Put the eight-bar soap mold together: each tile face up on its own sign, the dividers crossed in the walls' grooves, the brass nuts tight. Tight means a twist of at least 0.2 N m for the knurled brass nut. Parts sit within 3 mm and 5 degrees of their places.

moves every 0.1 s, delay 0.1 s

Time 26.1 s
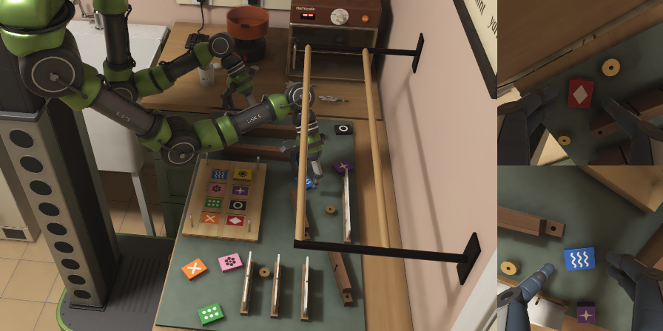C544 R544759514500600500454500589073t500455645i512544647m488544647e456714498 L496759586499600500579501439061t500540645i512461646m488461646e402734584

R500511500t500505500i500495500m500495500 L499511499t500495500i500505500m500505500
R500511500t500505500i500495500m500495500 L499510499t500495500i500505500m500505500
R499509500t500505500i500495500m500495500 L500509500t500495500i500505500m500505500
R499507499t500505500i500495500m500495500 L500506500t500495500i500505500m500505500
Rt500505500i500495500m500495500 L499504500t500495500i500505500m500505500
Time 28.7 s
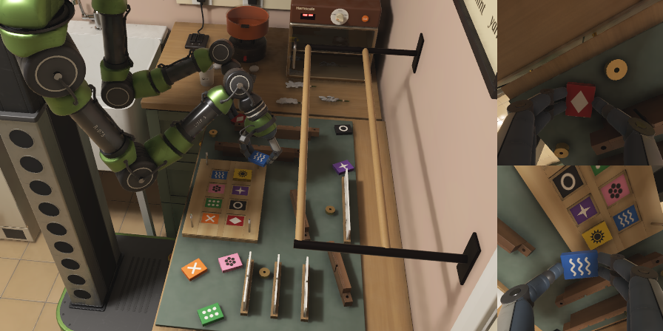C544 R506746519500600502411499545047t500468645i512532647m488532647e424731489 L496764586500600500579500439035t500526644i512474646m488474646e400734584

R437514502499473500500
R445519501499476500500
R455522500499481500500
R468522500500487500500
R479519500500492501500
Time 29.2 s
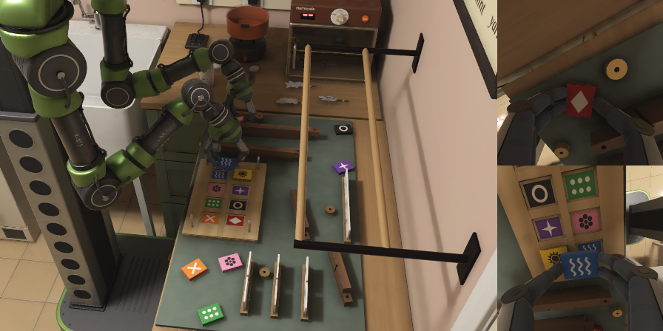C544 R484753520500600500401500515047t500468645i512532647m488532647e403735478 L496764586500600500579500439035t500526644i512474646m488474646e401734584

R489515500
R495511500500498500500
R498507500500499500500
hold
hold
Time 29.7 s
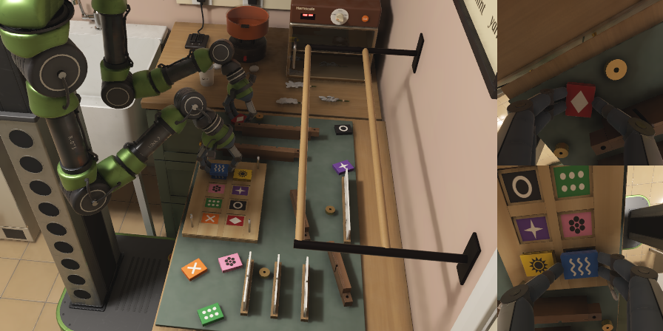C544 R482758520500600500401500511047t500468645i512532647m488532647e400735475 L496764586500600500579500439035t500526644i512474646m488474646e401734584

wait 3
R498503499
R498506499500501499500
R498509499
R499509500
R499506500
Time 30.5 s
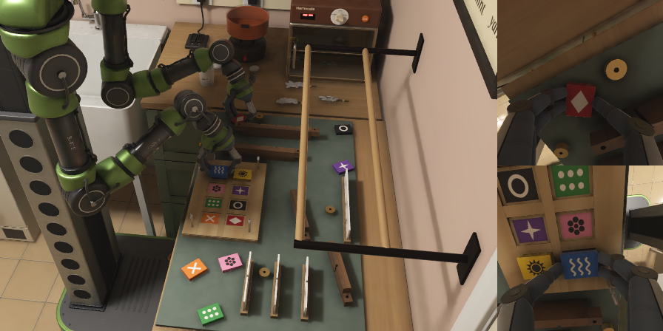C544 R482760520500600500401500511047t500468645i512532647m488532647e399735474 L496764586500600500579500439035t500526644i512474646m488474646e401734584

R499503500
hold
hold
R499501499t500512498i500491499m500491499 L499493499
R499500499t500504500i500497500m500497500 L498486498500501500500
R499498499t500499500i500501500m500501500 L497475493500504500500
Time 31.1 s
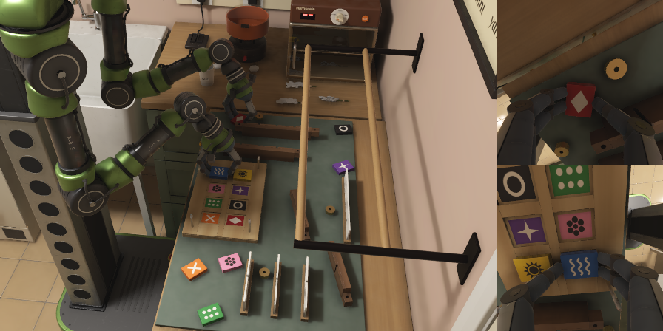C544 R482761520500600500401500511048t500467645i512532646m488532646e399735474 L496763586500600500579500438035t500526644i512474646m488474646e401734584

R498496499t500498500i500502500m500502500 L496467486500506500500
R498491499t500497500i500503500m500503500 L495465476500509500500
R498485497t500496500i500504500m500504500 L495469467500511500500
R499480491500502500500t500493500i500506500m500506500 L495476455499514500500
R499478482500505500500 L496482445499516500500
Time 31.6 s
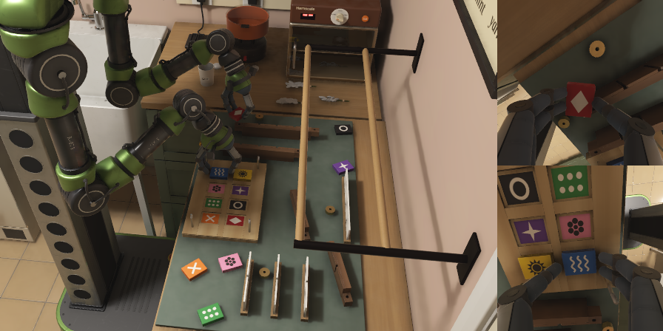C544 R481757519500600500401500512058t500462645i512537646m488537646e399735475 L495751575500600500570500429035t500526644i512474646m488474646e405734586

R499479467500509500500 L497488437499517501500
R499482454500513500500t500499500i500502500m500502500 L498492432500518500500
R499487442500515500500 L498496430500518500500
R499491436500517500500 L498498429499518500500
R498494433499518500500 L498499430499518500500
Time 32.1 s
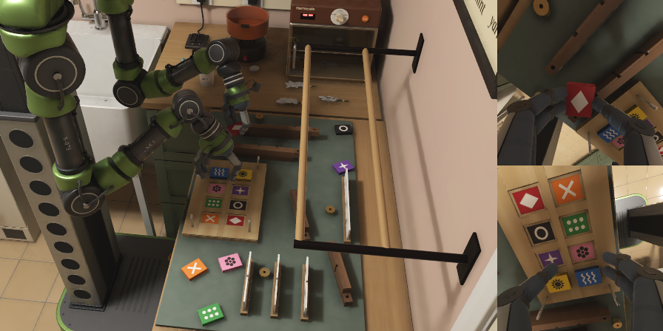C544 R482750500500600501404500529064t500459645i512540646m488540646e395735473 L494747549500600501550501414035t500526644i512474646m488474646e414735586

R498496432499518500500 L498500430499518500500
R499497431499518500500 L499500430499518500500
R499498431499519500500 L499501430499517500500
R499499431499519500500 L499501430499517500500
R499499431499519500500 L499501430499517500500
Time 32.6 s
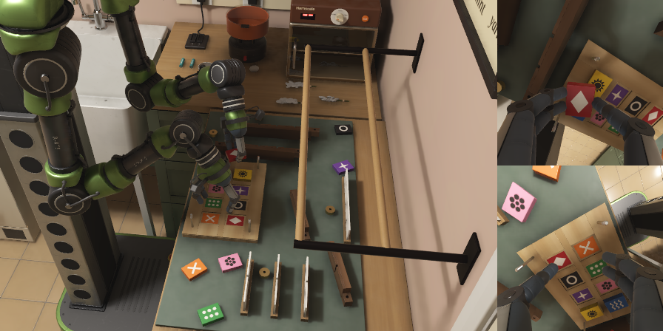C544 R481749472500600501415499553065t500459645i512540646m488540646e391734475 L494748520500600501527501404035t500526644i512474646m488474646e426734578

R499499432499518500500 L499501430499518500500t500488497i500513497m500513497
R499500432499518500500 L499502431499518500500
R498500431499518500500 L499504431499518500500
R498501431499519500500 L499507433499517500500
R498500431499519500500 L499511440499515499500
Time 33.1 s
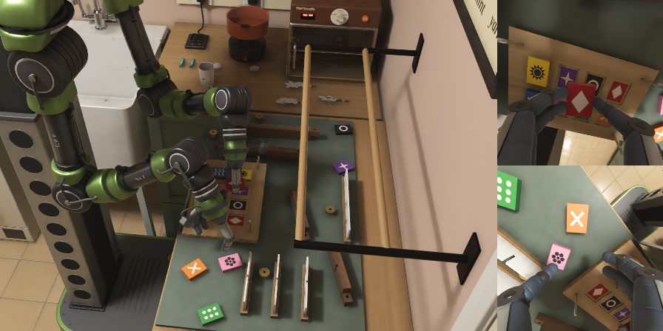C544 R481749444500600501432499573065t500459645i512540646m488540646e396735478 L494749491500600501502501400035t500526645i512475646m488475646e437729563

R498502432499519500500 L499515450499513499500
R499503432499518500500 L498517465499509500500
R499506434499518500500 L499516478499506500500
R499510442499516500500 L499513490
R499514452498513500500 L499510497
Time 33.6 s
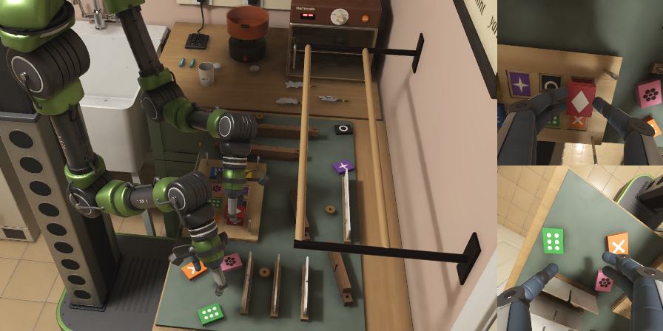C544 R481752416500600501453499588065t500459645i512540646m488540646e407734472 L494756476500600500489500401035t500526645i512475646m488475646e441725555

R499516466498509500500 L499506500
R499515478499506500500
R498513489
R499510496
R499506500
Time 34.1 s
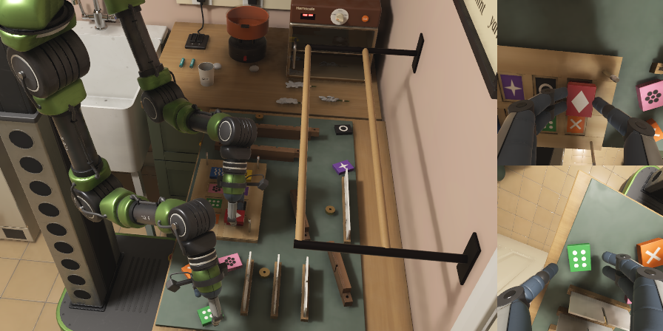C544 R481758407500600501461499592065t500459645i512540646m488540646e409734470 L494758476500600500489500401035t500526645i512475646m488475646e440725555

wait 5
L499499502
R499499502
hold
hold
hold
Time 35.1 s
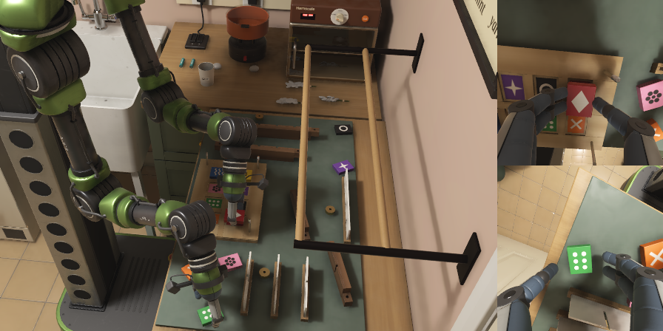C544 R481759407500600501461499592065t500459645i512540646m488540646e409734471 L494758476500600500489500401035t500526645i512475646m488475646e440726556

R500503502t500504500i500496500m500496500 L501500503
R501507502t500505500i500495500m500495500 L501502504
R501510503499501500500t500505500i500495500m500495500 L501505504
R500511502t500505500i500495500m500495500 L500507502
R500510502t500505500i500495500m500495500 L500508501
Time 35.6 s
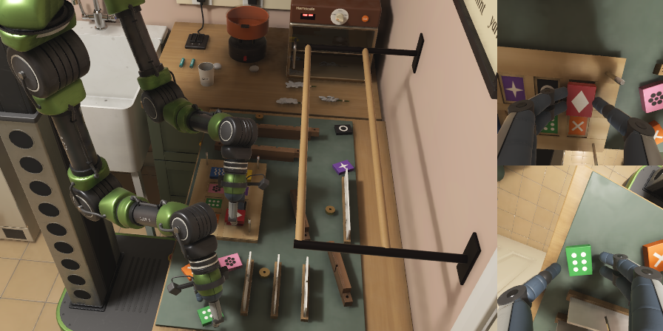C544 R481762407500600500461500592054t500464645i512535646m488535647e408734471 L494759477500600500489500401035t500526645i512475646m488475646e440726556

R500509501500500499500t500505500i500495500m500495500 L500507501
R500506501t500505500i500495500m500495500 L499505501
R499504501t500505500i500495500m500495500
Rt500505500i500495500m500495500
Rt500505500i500495500m500495500
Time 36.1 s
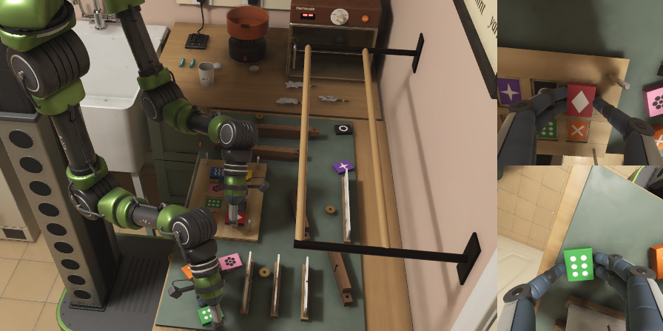C544 R481764407500600500461500592039t500472645i512528647m488528647e407734472 L495761477500600500489500401035t500527645i512475646m488475646e440726556

Rt500502500i500495500m500495500
Rt500503499i500498499m500498499
Rt500509497i500494498m500494498
Rt500515495i500490497m500490497
R500496501t500515495i500489497m500489497 Lt500493499i500506499m500506499
R500489502500502499500i500488497m500488497 L499501502t500501500i500501500m500501500
R500482505499506498500t500514496 L499499502t500501500i500498500m500498500
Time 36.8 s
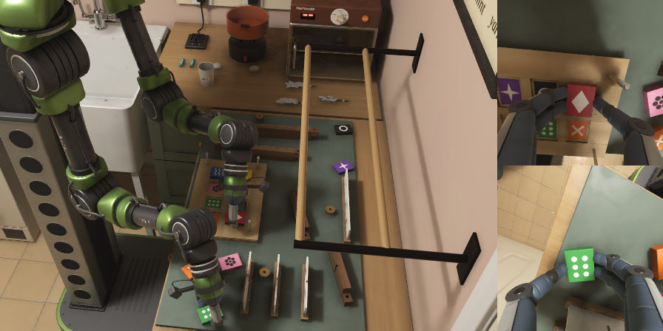C544 R481764407500600500461500592035t500474644i512526646m488526646e407734472 L495761477500600500489500401035t500527645i512475646m488475646e440726556

R500478509499512495500 L499497502t500502500i500497500m500497500
R501479514499519492500 L499493502t500503500i500496500m500496500
R501482519500527488500 L500487502t500508500i500492500m500492500
R501486523501533485500 L502481506t500511500i500488500m500488500
R502491526503536483500 L506477513499499499500t500509500
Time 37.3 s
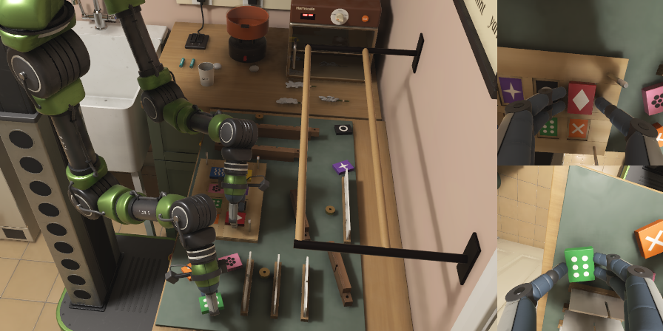C544 R482757412510599498484503599035t500474644i512526646m488526646e405735474 L495758477500600500489500401049t500534645i512468646m488468646e440726556

R502494527505538482500 L514477523498498498500
R503496528507538482500 L523479535497498498500i500497500m500497500
R503497527508538482500 L531484546497497497500t500501500
R503498527510538481500 L536489553496497497500t500501500
R503498527512537481500 L538493557496496497500
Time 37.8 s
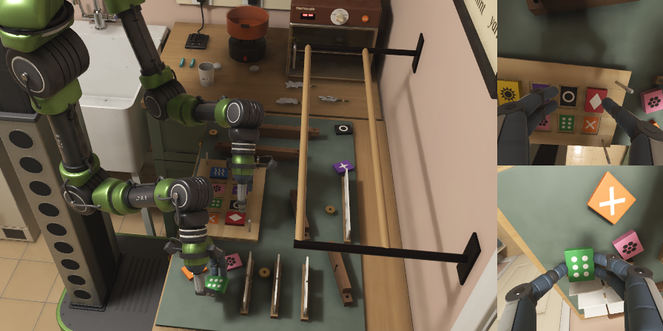C544 R484755423533594494537493593035t500474644i512526646m488526646e399735477 L503750489503600496492497400064t500541645i512460646m488460646e442727562

R502498527514536480500 L540496558496496497500
R502498528516535480500 L540497559496496497500
R502498527518535480500 L540499559496497497500
R503499528520534480500 L540500559496497497500
R503499528521533481500 L541501558497496497500
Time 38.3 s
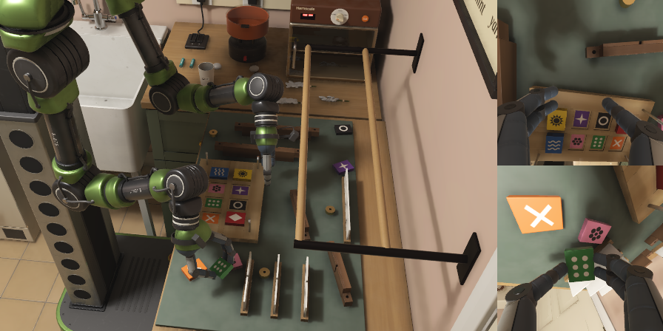C544 R486754434555583490570460559035t500474644i512526646m488526646e393734479 L520749512507599490496491401064t500541645i512460646m488460646e445728571

R503499529523532481500 L541502558497496497500
R504497530524531482500 L542503557498496498500
R504497531526531484500 L543503556
R505497533527531487500 L545502554500497500500
R505497535529531490500 L547501553502498501500
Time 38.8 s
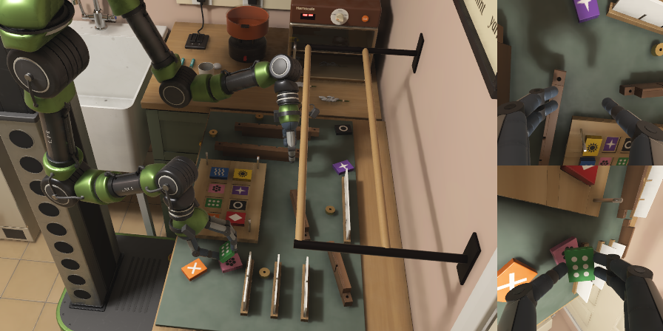C544 R488753446570571487572431507035t500474644i512526646m488526646e386733481 L538750535510599487501487401064t500541645i512460646m488460646e453725578

R505496537530530492500 L549499551503498502500
R502496539530530496500 L550499549504498503500
R498497540531530500500 L551499548505498504500
R493497540530531504500 L551500547506499504500
R490498540530531508500 L551501547507499504500
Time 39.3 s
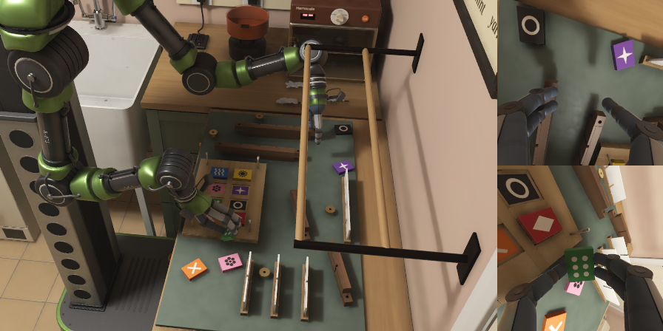C544 R490752462569571485556435449035t500474644i512526646m488526646e383733480 L558751556506599492504491400064t500541645i512460646m488460646e472714583

R488498539528531511500 L548505544506499504500
R487499538527530515500 L543510539506499503500
R487499537525530518500 L532514530504499503500
R487498535523530521500 L521515521503499501500
R487498533520531523500 L511514512
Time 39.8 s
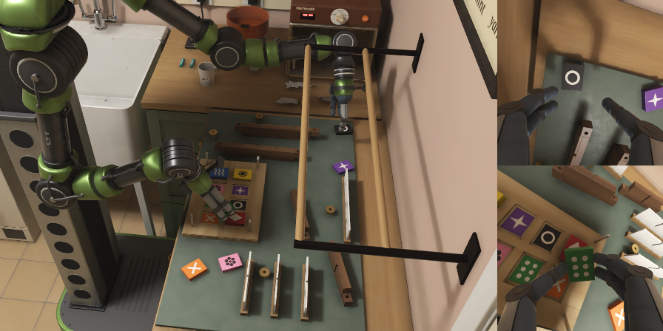C544 R485752478548587489533471410035t500474644i512526646m488526646e386734478 L577754572500600499506499400064t500541645i512460646m488460646e490696588

R488498532518531525500 L505511506501500500500
R488500529515528526500 L501508502501500500500
R490503524511524524500
R492508518508519521500
R494512513505514516500t500513497
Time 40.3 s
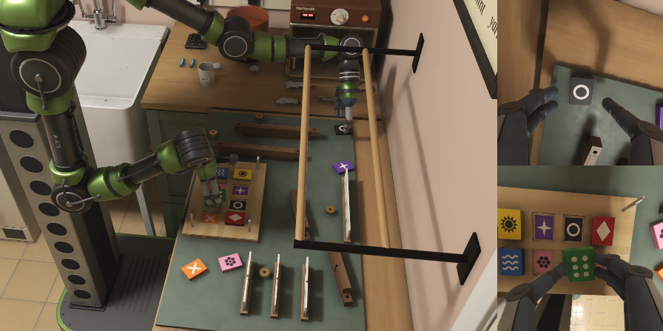C544 R480753490512599497499497400035t500474644i512526646m488526646e396735476 L579759575500600500506500400064t500541645i512460646m488460646e492692589

R496514508503509511500
R497513504
R498509501
L498499500
hold
